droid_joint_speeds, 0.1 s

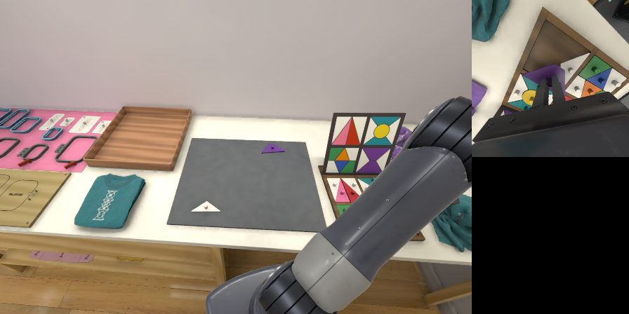R joints 70 47 75 0 58 -101, 232 -485 63, 0 0 -100, -51 86 0, 10. Torso joints 464. Base. Camera 17 129 690, 66 -19 -73, -28 -96 0

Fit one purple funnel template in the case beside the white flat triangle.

[0.02, 0.11, -0.01, 0.00, -0.13, -0.06, 1.00, 0.000, 0.000, 0.000, 0.00]
